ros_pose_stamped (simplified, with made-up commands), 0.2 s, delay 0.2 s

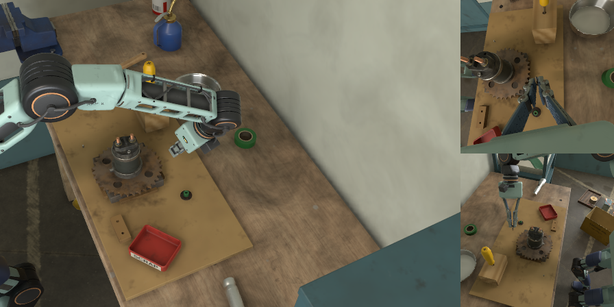R 589 20 103, -16 48 -87, 96 28 -2, 7. Camera 225 -786 1125, 35 55 -76, 89 -46 8
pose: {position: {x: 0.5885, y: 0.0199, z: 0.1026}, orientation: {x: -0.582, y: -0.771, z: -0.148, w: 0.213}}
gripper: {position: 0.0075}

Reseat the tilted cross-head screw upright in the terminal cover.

pose: {position: {x: 0.5789, y: 0.0546, z: 0.1371}, orientation: {x: -0.628, y: -0.769, z: -0.069, w: 0.097}}
gripper: {position: 0.0000}
